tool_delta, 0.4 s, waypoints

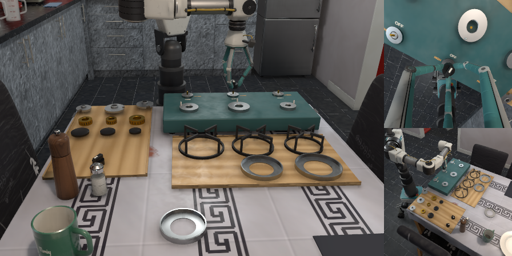R 160 443 1291, 0 100 0, -100 0 -6, 26, tips 0 -18 198, 18 11 198, -17 11 198. Base. Camera 549, 0 44 90, 100 -1 0

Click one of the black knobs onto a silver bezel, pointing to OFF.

R500499506500500499485t500526490i467478484m532478484 B500500500
